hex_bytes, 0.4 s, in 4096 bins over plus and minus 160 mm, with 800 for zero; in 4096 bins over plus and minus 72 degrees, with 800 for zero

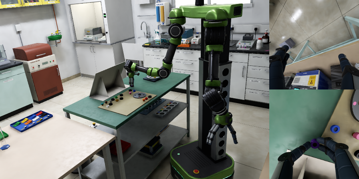R -97 796 2118, 0 100 -1, -19 -1 -98, 15, tips 0 -16 144, 12 15 146, -12 16 146. L 385 721 983, -12 93 -35, 97 19 16, 126, tips 0 75 145, 12 -74 147, -12 -74 147. Base. Camera 848, -4 37 93, 100 9 0

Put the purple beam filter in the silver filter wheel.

99A3B37BB7F880A850FEC800800800800800800800800800800800800800800800000800800800800800800800800800800800800
